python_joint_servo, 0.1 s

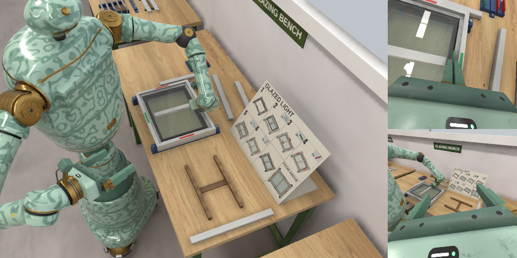R joints 17 66 10 111 -67 79 -89, 408 -284 1311, 30 94 -18, 93 -24 29, 110. L joints 77 39 -113 83 126 -125 49, 360 360 923, -49 50 -71, 70 71 2, 3. Torso joints 440. Base. Camera 795 -643 2017, -26 59 -76, 91 41 0
right.servo_j([0.294, 1.148, 0.182, 1.941, -1.168, 1.373, -1.552])
right.gripper.move(0.110)
left.servo_j([1.340, 0.679, -1.968, 1.440, 2.203, -2.182, 0.853])
left.gripper.move(0.003)
torso.move(0.440)
base.move(0.000, 0.000, 0.000)

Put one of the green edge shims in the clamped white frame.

left.servo_j([1.334, 0.676, -1.967, 1.435, 2.199, -2.178, 0.849])
left.gripper.move(0.000)
